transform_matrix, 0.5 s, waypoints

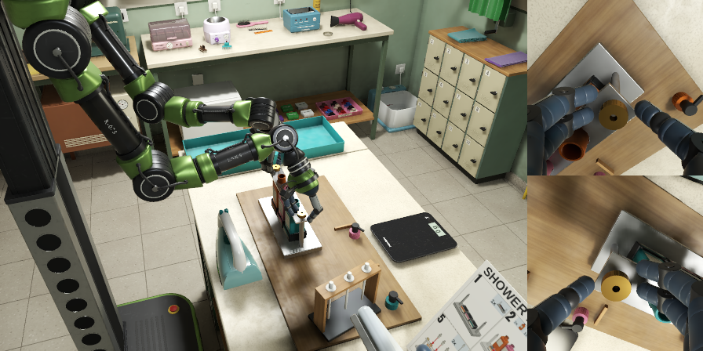R 582 -267 166, -1 1 -100, -56 83 1, 38, tips 0 -28 145, 12 27 147, -12 27 147. L 577 -20 168, -3 0 -100, 74 67 -2, 35, tips 0 27 145, 12 -24 146, -12 -27 146. Base. Camera 236 -1160 1006, 21 78 -59, 96 -28 -3
right matrix: -0.827 -0.562 -0.010 0.582 -0.562 0.827 0.011 -0.267 0.003 0.015 -1.000 0.166; gripper: 0.038; thumb: 0.000 -0.028 0.145; index: 0.012 0.027 0.147; middle: -0.012 0.027 0.147
left matrix: -0.670 0.742 -0.029 0.577 0.742 0.670 0.002 -0.020 0.021 -0.020 -1.000 0.168; gripper: 0.035; thumb: 0.000 0.027 0.145; index: 0.012 -0.024 0.146; middle: -0.012 -0.027 0.146
base: 0.000 0.000 0.000

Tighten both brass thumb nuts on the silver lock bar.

right matrix: -0.723 -0.691 -0.002 0.584 -0.691 0.723 -0.001 -0.266 0.002 0.000 -1.000 0.168; gripper: 0.032; thumb: 0.000 -0.026 0.145; index: 0.012 0.025 0.147; middle: -0.012 0.024 0.147
left matrix: -0.785 0.619 0.009 0.586 0.619 0.785 -0.001 -0.027 -0.007 0.004 -1.000 0.167; gripper: 0.030; thumb: 0.000 0.024 0.145; index: 0.012 -0.023 0.147; middle: -0.012 -0.023 0.147
